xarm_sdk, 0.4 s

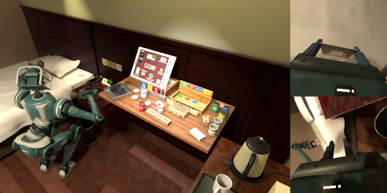R 445 -87 79, 34 76 -55, -21 -51 -83, 30. L 506 602 184, -28 67 -69, 92 39 0, 100. Base. Camera -946 -1268 1239, 78 24 -57, 30 -95 0
right.set_servo_cartesian([445.4, -87.2, 79.3, -123.5, -0.5, -23.5])
right.set_gripper_position(228)
left.set_servo_cartesian([505.7, 602.2, 184.4, 179.6, -46.4, 113.2])
left.set_gripper_position(771)
base.move(0.0, 0.0, 0.0)

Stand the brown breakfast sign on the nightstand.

right.set_servo_cartesian([445.4, -87.2, 79.2, -123.6, -0.5, -23.5])
left.set_servo_cartesian([508.5, 599.7, 190.9, 179.0, -47.5, 98.7])
left.set_gripper_position(741)
base.move(0.0, 0.2, 0.0)
